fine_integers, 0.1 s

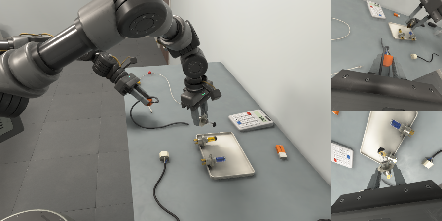R 517 -558 112, 15 -11 -98, -98 11 -16, 33. L 527 -323 96, 18 -82 -55, -92 -34 20, 29. Camera -148 -883 616, 69 48 -54, 58 -82 1
51710,-55755,11172,-20457,23149,-2859,3285,52711,-32253,9642,19470,-12027,8609,2945

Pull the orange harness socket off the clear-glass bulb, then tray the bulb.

52228,-58922,10629,-22419,22593,-3414,2704,52681,-32727,7808,20098,-13618,9048,1800
